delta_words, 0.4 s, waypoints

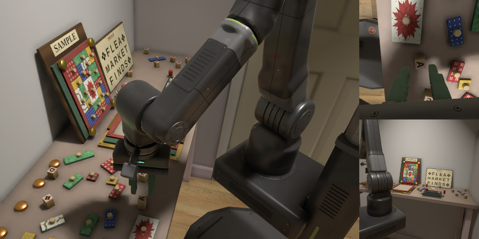R -45 512 440, 0 100 1, -100 0 6, 27. Camera 575, 4 58 81, 100 -7 0

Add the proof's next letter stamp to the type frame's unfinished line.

R left 2 down 33 near 2 tipnear 1
